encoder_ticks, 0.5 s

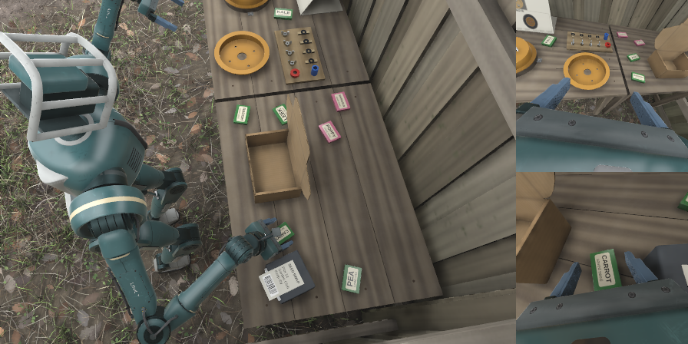R joints -3 59 1 120 -127 57 11, 480 -344 49, 69 19 -70, 27 -96 0, 80. L joints -3 52 56 117 -90 96 -18, 374 455 248, 74 -35 -57, -43 -90 1, 110. Torso joints 364. Base. Camera 319 -582 1171, 13 38 -92, 95 -32 0
2016,2715,2054,3408,599,2702,2175,80,2015,2643,2682,3382,1026,3142,1847,110,364,0,0,2048

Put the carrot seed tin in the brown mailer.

2029,2677,2005,3366,559,2668,2155,80,2015,2643,2682,3382,1026,3142,1846,110,364,0,0,2048
